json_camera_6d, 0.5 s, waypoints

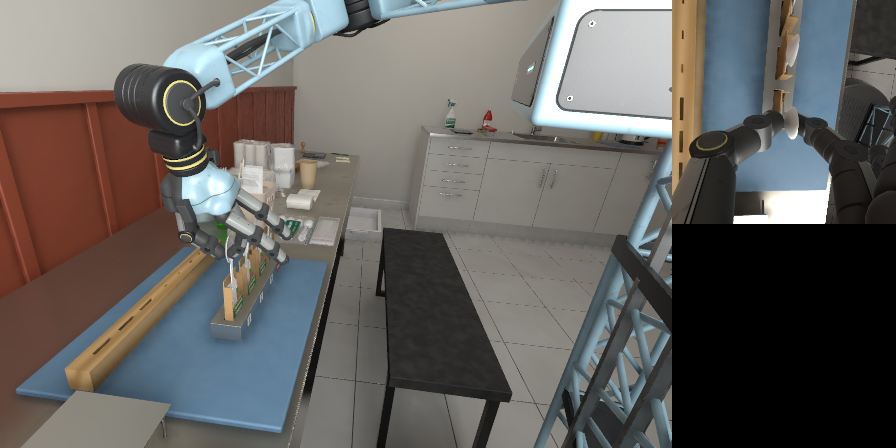R -202 45 641, 9 75 66, 100 -4 -8, 0, tips 0 -12 176, 30 111 168, 0 11 178, -30 110 167. Base. Camera 482, 7 -93 -37
{"arm": {"position": [-0.202, 0.045, 0.641], "rotation": [0.031, -0.665, 0.746, 0.996, -0.043, -0.080], "gripper": 0.000, "thumb": [0.000, -0.012, 0.176], "index": [0.030, 0.111, 0.168], "middle": [0.000, 0.011, 0.178], "ring": [-0.030, 0.110, 0.167]}, "base": [0.000, 0.000, 0.000]}

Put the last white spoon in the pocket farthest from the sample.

{"arm": {"position": [-0.202, 0.067, 0.648], "rotation": [0.032, -0.665, 0.747, 0.996, -0.041, -0.078], "gripper": 0.000, "thumb": [0.000, -0.009, 0.174], "index": [0.030, 0.110, 0.167], "middle": [0.000, 0.007, 0.176], "ring": [-0.030, 0.110, 0.167]}, "base": [0.000, 0.000, 0.000]}
